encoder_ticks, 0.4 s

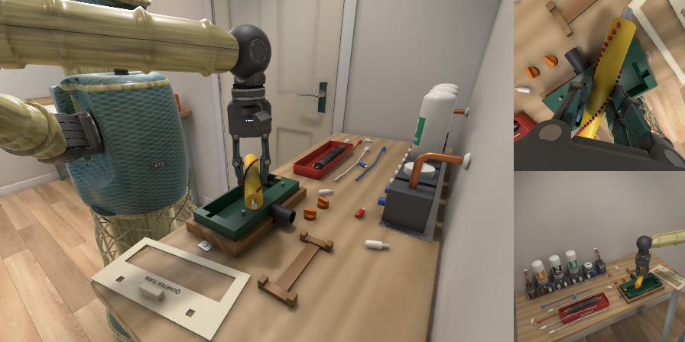R joints 121 27 78 108 116 85 118, 632 28 118, 0 0 -100, -67 -74 0, 36. Torso joints 444. Camera 984 -297 335, -66 63 -41, 70 71 -3
3419,2360,2934,3276,3370,3012,3393,36,444

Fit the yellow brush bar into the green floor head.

3447,2354,2915,3302,3390,2987,3606,26,443
